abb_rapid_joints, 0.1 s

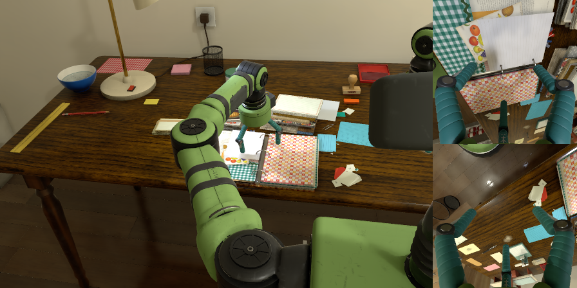R joints 103 16 -83 66 -82 105 -127, 545 -72 936, 0 0 -100, 0 100 0, 102. L joints 93 34 -90 54 88 -80 -48, 655 286 821, 22 -3 -98, 91 38 19, 102. Torso joints 560. Camera -276 153 1490, 78 21 -58, 21 -97 -7
T_ROB_R: MoveAbsJ [103.2,15.7,-82.8,66.4,-82.4,104.9,-127.5], vmax, fine, tool0;
T_ROB_R: g_MoveTo 101.9;
T_ROB_L: MoveAbsJ [92.6,34.5,-89.6,54.4,87.9,-80.5,-47.8], vmax, fine, tool0;
T_ROB_L: g_MoveTo 102.0;
Set_torso [560.0];

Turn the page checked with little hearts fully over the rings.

T_ROB_R: MoveAbsJ [103.2,15.8,-82.8,66.5,-82.4,104.8,-127.4], vmax, fine, tool0;
T_ROB_R: g_MoveTo 102.0;
T_ROB_L: MoveAbsJ [94.3,31.5,-91.5,57.7,89.2,-83.2,-29.4], vmax, fine, tool0;
